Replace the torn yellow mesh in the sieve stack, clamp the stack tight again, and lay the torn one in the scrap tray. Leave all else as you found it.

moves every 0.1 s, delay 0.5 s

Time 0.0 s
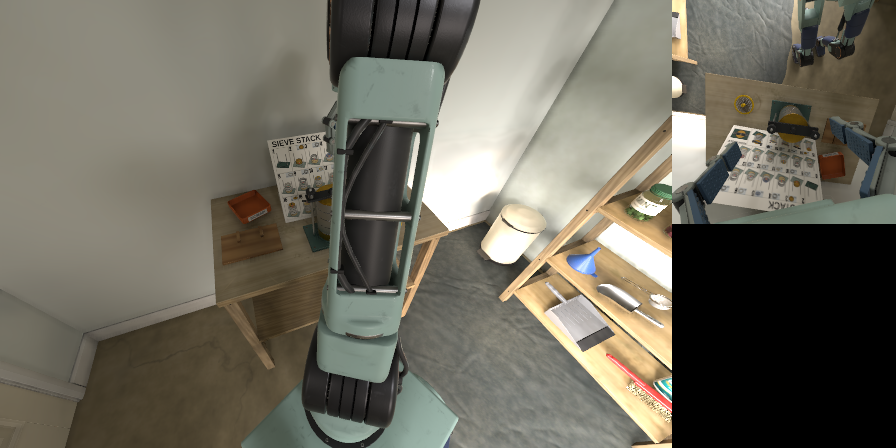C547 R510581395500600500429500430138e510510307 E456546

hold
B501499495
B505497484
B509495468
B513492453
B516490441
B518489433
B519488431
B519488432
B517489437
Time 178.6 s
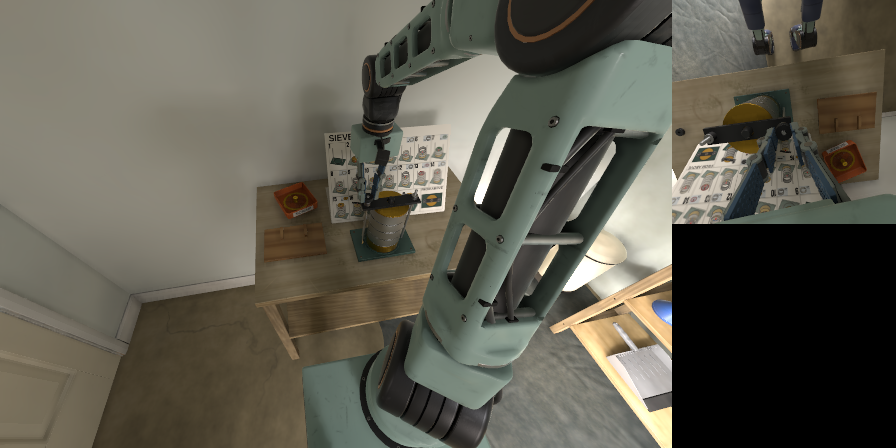C551 R520616372500600501400500491025e537508294 E490550

R499501498500557500500
R499501498500556500500
R499501499500555500500
R499500499500556500500
R499500499500556500500
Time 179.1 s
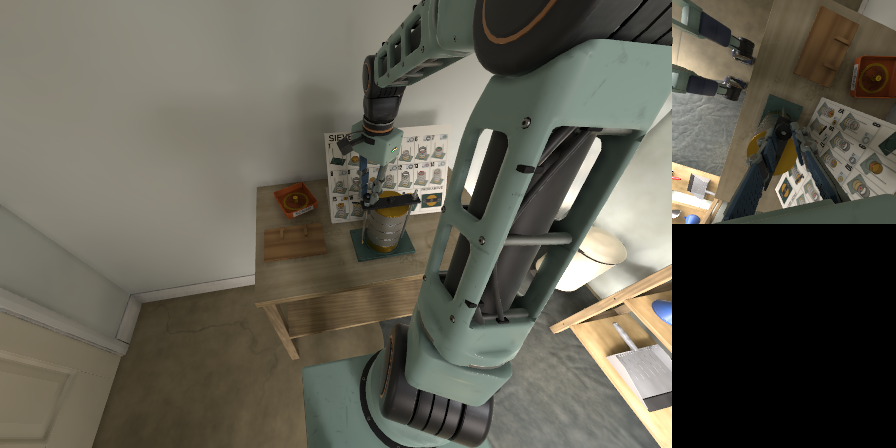C551 R520616371500600500443500582025e534508293 E490550

R499500499500552500500
R499500499500533500500
hold
R500500500
hold
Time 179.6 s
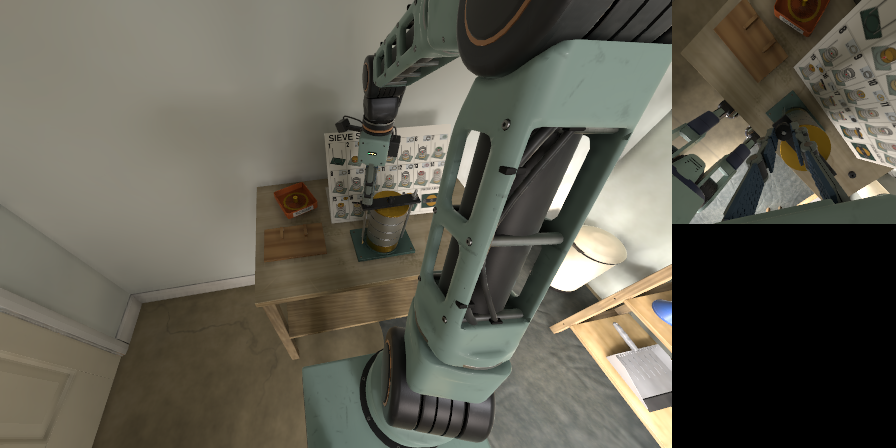C551 R520617371500600500544500590025e530507293 E490550

R500500500500500500518
hold
hold
R500500500
R500500500500496500500
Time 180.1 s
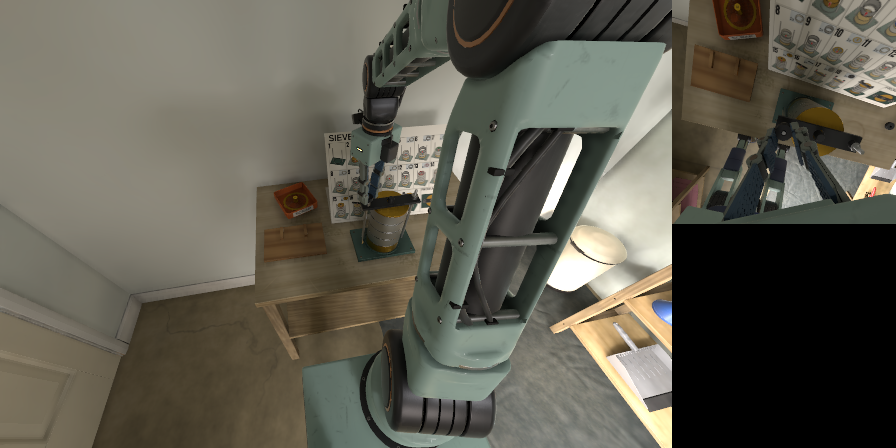C551 R520617371500600500575500566025e529507293 E490550

R500500500500476500500
R500500500500455500500e507501501
R500500500499446500500
R500500500499444500500
R500500500500444501500
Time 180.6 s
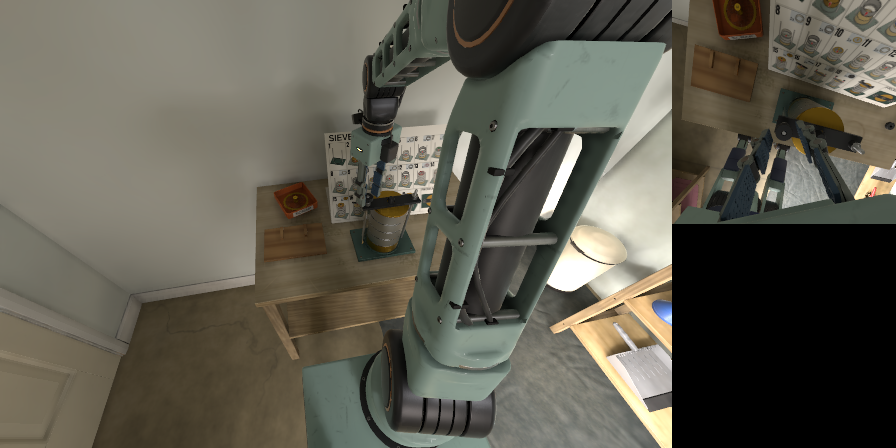C551 R520617371500600500570500571043e529507293 E490550

R500501500500443501500
R500500500500444500500
R500500500500445500500
R500500500500443500500
R500500500500444500500e509501502
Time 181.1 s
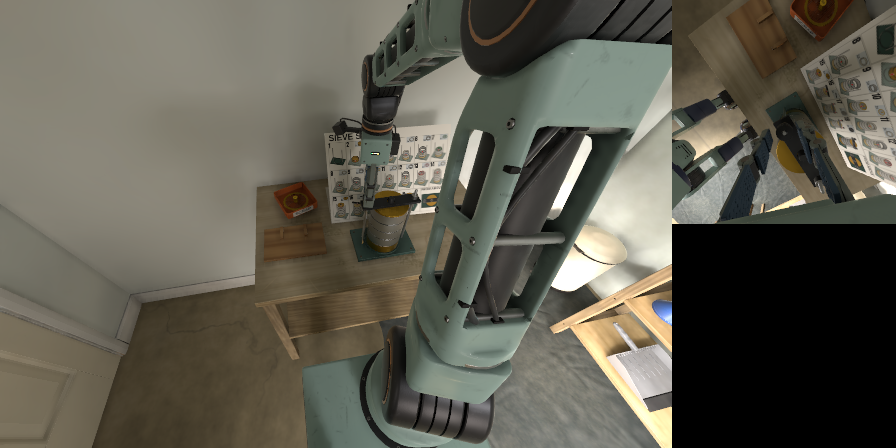C551 R520616371500600500487500599043e532507293 E490550

R500500500500445500500
R500500500499444500500
R499500500499444500500
R500500501500443500500
R500500500500444501500
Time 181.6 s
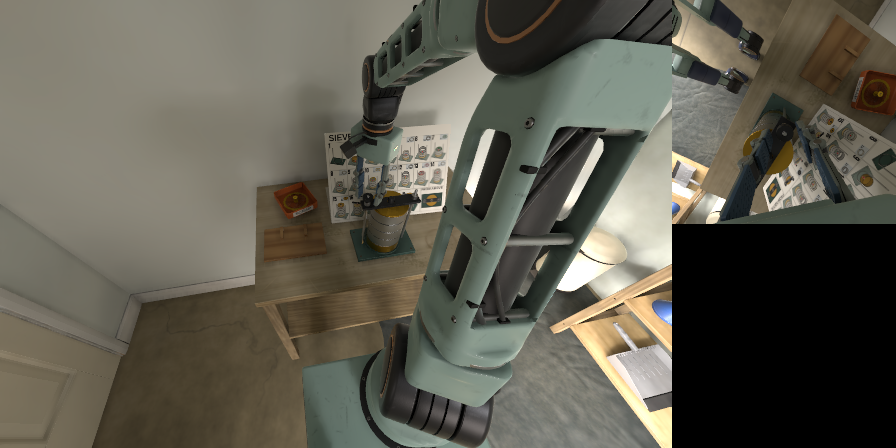C551 R520616371500600500407500538043e536508293 E490550

R500501500500445500500
R500501500500444500500e512503502
R500500499500444500500
R501499500500445500500
R500500500499444500500
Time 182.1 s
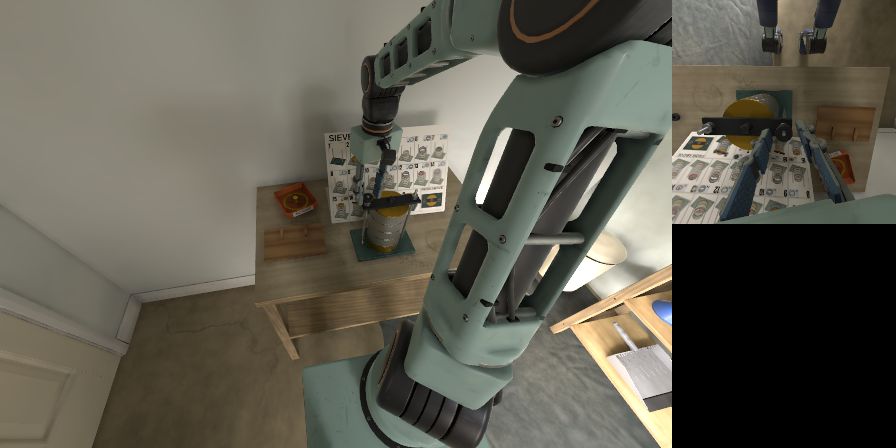C551 R520617371500600500422500437043e539508294 E490550

R500500500499443500500
R500500500500444500500e517505503
R500500500500444500500
R500500500500444501500
R499500500500445501500
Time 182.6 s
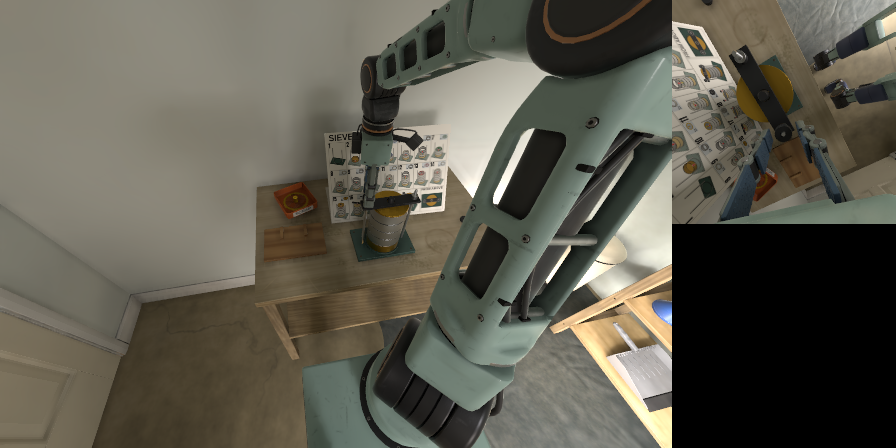C551 R520616371500600500516500401043e545510295 E490550

R500501500500448500473
R500501500500468500500
R500500501500489500500
hold
R500500500
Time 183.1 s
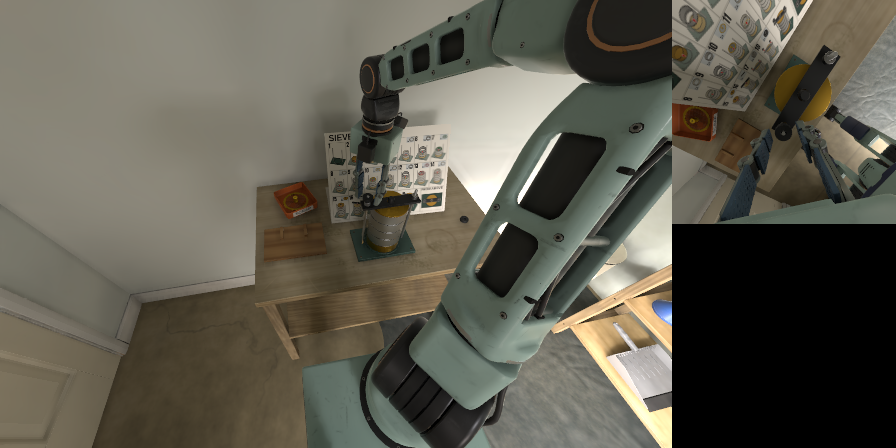C551 R520616371500600500594500466043e555513297 E490550

hold
R500500500500504500500
R500500500500524500500
R500500500500545500500
R500500500500554500500
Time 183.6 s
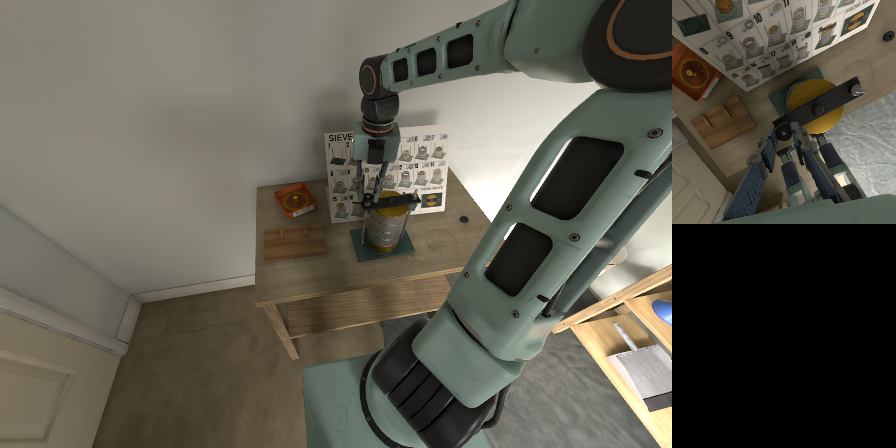C551 R520617371500600500600500494025e558514298 E490550

R500500500500555500500
R501500500500557500500
R501500500500556500500
R501500499500556499500e489496498
R501500499500556499500
